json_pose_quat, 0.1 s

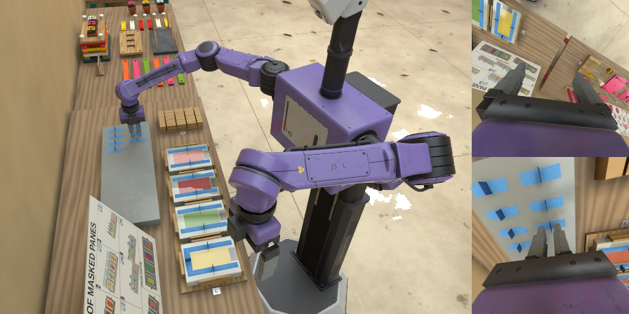R 494 -591 38, 0 1 -100, -96 28 0, 18. L 520 334 423, 0 0 -100, 0 100 0, 94. Base. Camera 765 673 1054, -38 -63 -68, -87 49 2
{"right": {"position": [0.494, -0.591, 0.038], "rotation": [0.002, -0.598, 0.801, 0.003], "gripper": 0.018}, "left": {"position": [0.520, 0.334, 0.423], "rotation": [0.000, 0.000, 1.000, 0.000], "gripper": 0.094}, "base": [0.000, 0.000, 0.000]}

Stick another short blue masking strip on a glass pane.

{"right": {"position": [0.494, -0.591, 0.032], "rotation": [0.002, -0.597, 0.802, 0.002]}}
